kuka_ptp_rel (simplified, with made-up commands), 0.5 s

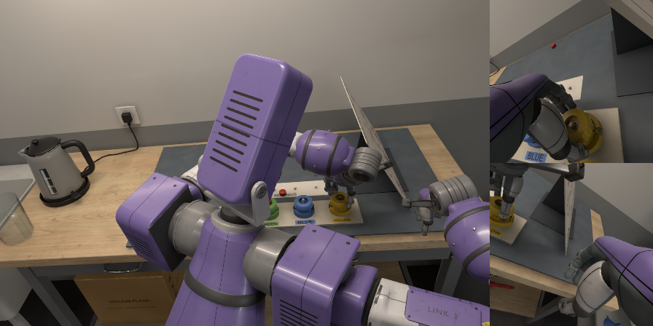R joints 112 89 -74 127 81 -63 24, 441 -303 123, 1 0 -100, 96 29 1, 32, tips 15 24 125, 24 70 125, 6 70 126, -10 40 66. L joints 123 -5 -97 80 74 -113 141, 498 -65 72, 0 0 -100, -50 -86 0, 58, tips 15 -10 125, 24 -83 126, 7 -83 125, -10 -41 66. Torso joints 409. Base. Camera -308 -353 855, 63 50 -59, 54 -83 -12

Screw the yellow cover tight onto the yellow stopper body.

R: PTP_REL {A1 -0.05, A2 0.08, A3 -0.03, A4 -0.09, A5 0.07, A6 0.12, A7 -0.16}
R: GRIP(32.2)
L: PTP_REL {A1 0.01, A2 0.02, A3 -0.03, A4 0.31, A5 -0.39, A6 0.23, A7 -0.38}
L: GRIP(48.1)
L: SET_thumb({thumb_x 0.4, thumb_y -4.8, thumb_z 0.0})
L: SET_index({index_x 0.0, index_y 5.3, index_z 0.0})
L: SET_middle({middle_x 0.0, middle_y 5.2, middle_z 0.0})
